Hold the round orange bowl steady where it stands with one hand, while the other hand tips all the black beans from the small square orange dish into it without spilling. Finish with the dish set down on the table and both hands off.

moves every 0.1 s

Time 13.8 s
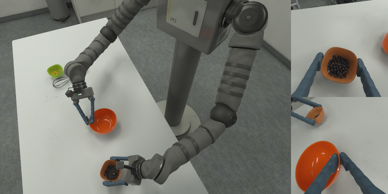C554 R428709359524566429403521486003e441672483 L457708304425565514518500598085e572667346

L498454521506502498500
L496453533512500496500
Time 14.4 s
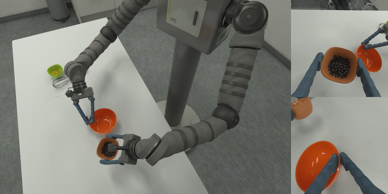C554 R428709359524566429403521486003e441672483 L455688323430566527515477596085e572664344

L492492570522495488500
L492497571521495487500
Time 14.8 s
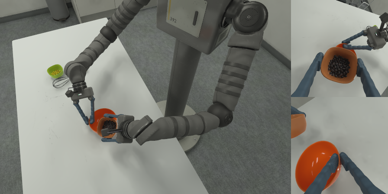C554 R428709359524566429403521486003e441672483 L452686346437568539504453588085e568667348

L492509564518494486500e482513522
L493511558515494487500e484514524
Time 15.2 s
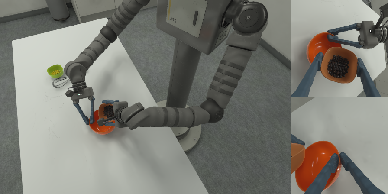C554 R428709359524566429403521486003e441672483 L450690365445568547490438578085e562671355

L496510531e499505507
L498506517503498498500e501502502
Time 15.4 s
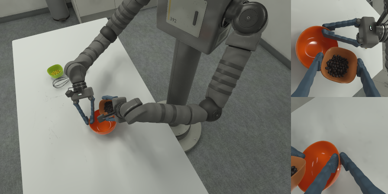C554 R428709359524566429403521486003e441672483 L449692372446569549486436575085e562672357

hold
hold
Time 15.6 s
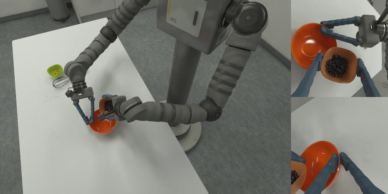C554 R428709359524566429403521486003e441672483 L449692373446568549485435575085e562673357

L500500500
hold
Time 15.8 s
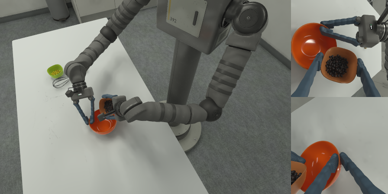C554 R428709359524566429403521486003e441672483 L449692373446568549485435574085e562673357

hold
hold
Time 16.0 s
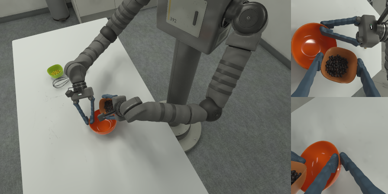C554 R428709359524566429403521486003e441672483 L449692373446568549485435574085e562673357

hold
hold
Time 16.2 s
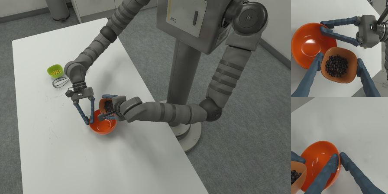C554 R428709359524566429403521486003e441672483 L449692373446568549485435574085e562673357

L499500500503495496500
L498500500506491493500
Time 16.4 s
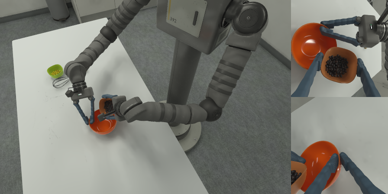C554 R428709359524566429403521486003e441672483 L448692373446568549484435574085e562673357

L497500501510486489500e496498499
L496501500511484488500e496497498
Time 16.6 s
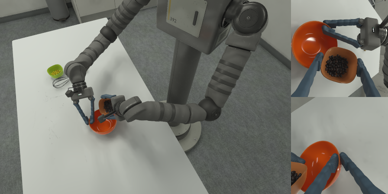C554 R428709359524566429403521486003e441672483 L448692374446569548475432569085e561673357

L496501500512483487500
L496501500513482487500e495497499
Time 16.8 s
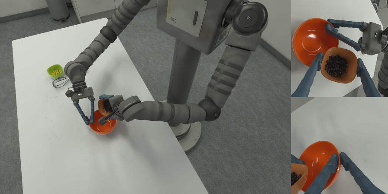C554 R428709359524566429403521486003e441672483 L447693373447570548464430562085e561672357

L495501500513482487500e496497498
L495500499513482488500e496498499
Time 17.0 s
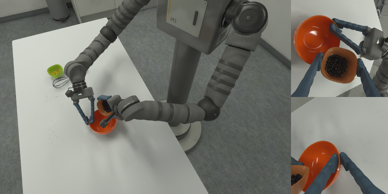C554 R428709359524566429403521486003e441672483 L447693374447570548453429552085e560672357

L495500498514483489500
L495499498515483490500
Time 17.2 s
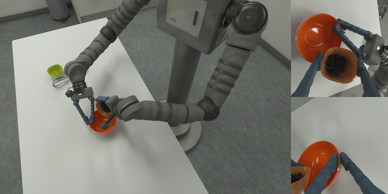C554 R428709359524566429403521486003e441672483 L446693373447570548444429542085e559671357

L495500498515483490500e497502505
L495501497515484491500e499501502
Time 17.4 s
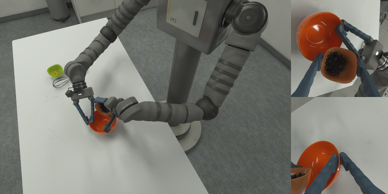C554 R428709359524566429403521486003e441672483 L445693373446569549436429530085e558672358

L496501496515485492500e501502502
L497500496515486494500
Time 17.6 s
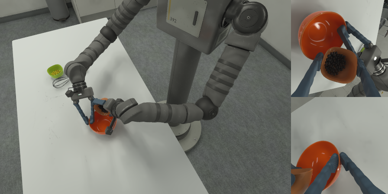C554 R428709359524566429403521486003e441672483 L444693372445567550431430518085e558672358

L498500496515487495500
L499500495515488495500
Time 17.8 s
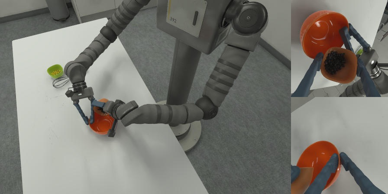C554 R428709359524566429403521486003e441672483 L444693372443565551428431506085e559673359

L499499495515489496500
L499499494515489496500
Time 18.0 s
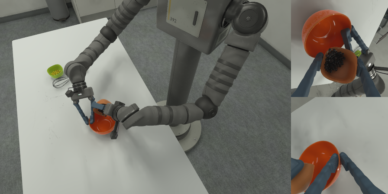C554 R428709359524566429403521486003e441672483 L444693371442562553426433496085e559674361

L498499494516490497500
L498499494516490497500
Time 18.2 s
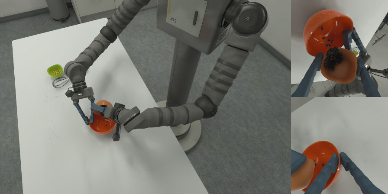C554 R428709359524566429403521486003e441672483 L444693370440558554425436486085e559675362

L497498494517491498500
L498499494517491498500
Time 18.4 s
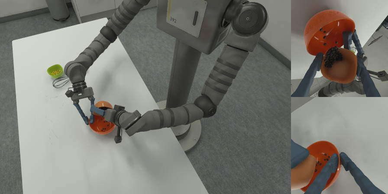C554 R428709359524566429403521486003e441672483 L443692369437554556425438476085e559676364

L498499494517492499500
L498500493517493500500
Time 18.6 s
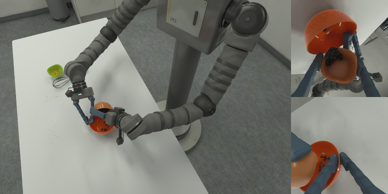C554 R428709359524566429403521486003e441672483 L443692368435549558426442466085e559677365

L497499494518494501500
L497500495518494501500
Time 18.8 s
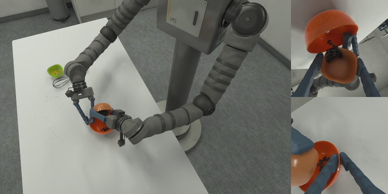C554 R428709359524566429403521486003e441672483 L442692367433543561427445458085e558678367

L498500496517495501500
L499500496515495501500
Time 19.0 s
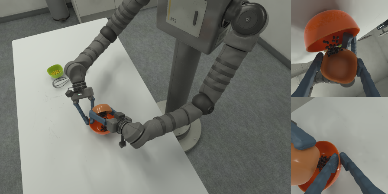C554 R428709359524566429403521486003e441672483 L442692366431536562429450451085e558678368

L499500497513497502500
L499500497512497502500
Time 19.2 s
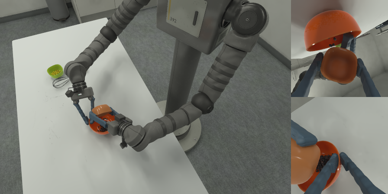C554 R428709359524566429403521486003e441672483 L442692366429531564431453445085e558679370

hold
hold
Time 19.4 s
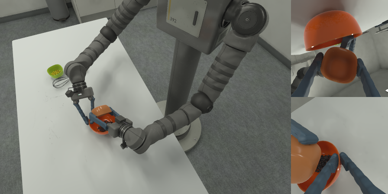C554 R428709359524566429403521486003e441672483 L442692365428526564432456442085e557679370

hold
L500500500501500500500
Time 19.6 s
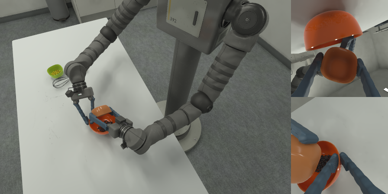C554 R428709359524566429403521486003e441672483 L442692365428525564432456441085e557679371

hold
hold
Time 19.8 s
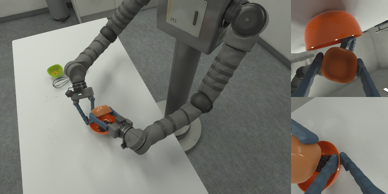C554 R428709359524566429403521486003e441672483 L442692365428525565432457441085e557679371

hold
L501493496494501503500
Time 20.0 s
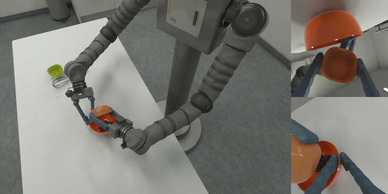C554 R428709359524566429403521486003e441672483 L442692365428525565432457441085e557679371

L502486492488501507500e503500497
L503482485482502511500
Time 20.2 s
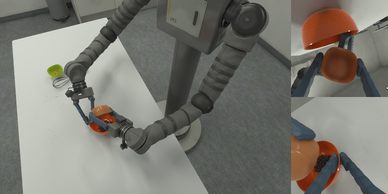C554 R428709359524566429403521486003e441672483 L442691364428526564433452443085e558679370

L505483481478502513500
L506487476475503514500
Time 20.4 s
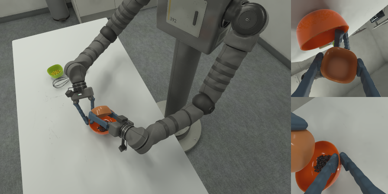C554 R428709359524566429403521486003e441672483 L443687360426529561437439453085e559679368

L507490473472503515500
L507492470470504515500
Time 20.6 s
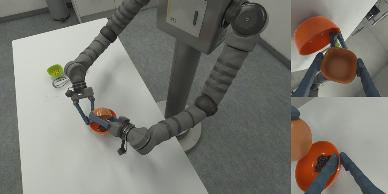C554 R428709359524566429403521486003e441672483 L444685356425532557442427464085e561678366

L508494468470504515500
L508496467469505515500
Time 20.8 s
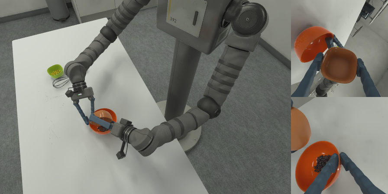C554 R428709359524566429403521486003e441672483 L445685351423535553448417479085e563677362

L508498467469506514500e511493483
L508499467468507513500e510492484
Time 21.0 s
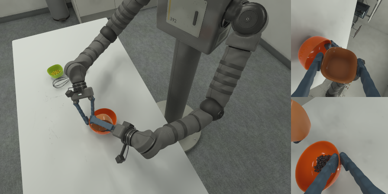C554 R428709359524566429403521486003e441672483 L446684345422538549454411496085e565676359

L508500467468507512500
L508502467468507511500
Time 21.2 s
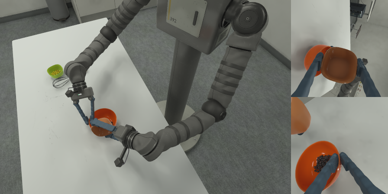C554 R428709359524566429403521486003e441672483 L448684340421541545461409515085e567674357

L508503467468508511500
L509504466468509510500
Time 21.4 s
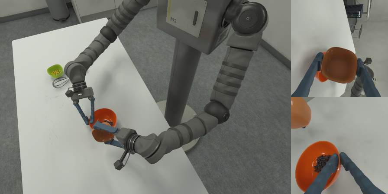C554 R428709359524566429403521486003e441672483 L449685335420544541467411533085e569673354

L509505466467510509500
L509506466467510508500
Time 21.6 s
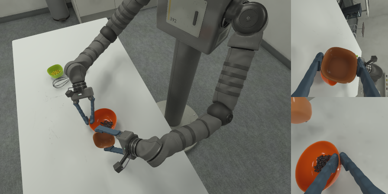C554 R428709359524566429403521486003e441672483 L450686329420548537474417550085e571671351

L508507467467510507500
L508509467468511506500
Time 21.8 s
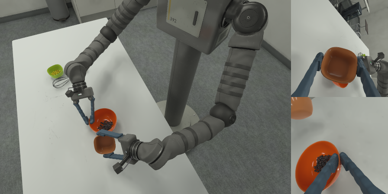C554 R428709359524566429403521486003e441672483 L452687324420551533481427566085e572669348

L509512467468512505500
L509513468468513505500e505490489
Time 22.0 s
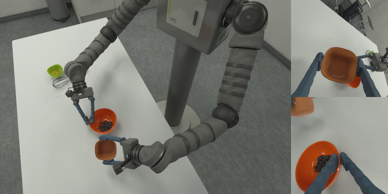C554 R428709359524566429403521486003e441672483 L453689318421554529488440579085e573667346

L509516469468513504500
L507519471468514503500
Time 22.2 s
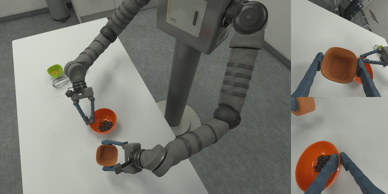C554 R428709359524566429403521486003e441672483 L455691314421557525496455589085e574665344

L507522473468514502500
L506526476468515501500
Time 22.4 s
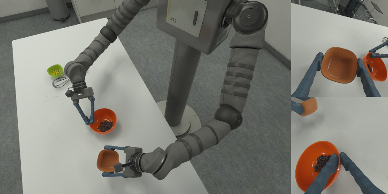C554 R428709359524566429403521486003e441672483 L456695309423560521504472596085e575664343

L506529480469515501500
L504533485475512500500
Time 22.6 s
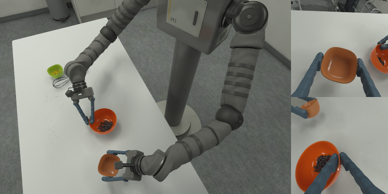C554 R428709359524566429403521486003e441672483 L456700306424563516512489599085e575663342

L503534489483509500500
L502532494
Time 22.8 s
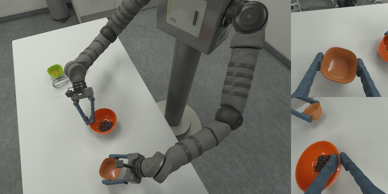C554 R428709359524566429403521486003e441672483 L457705304425564514517498599085e575663342

L501527497496502500500
L501521499
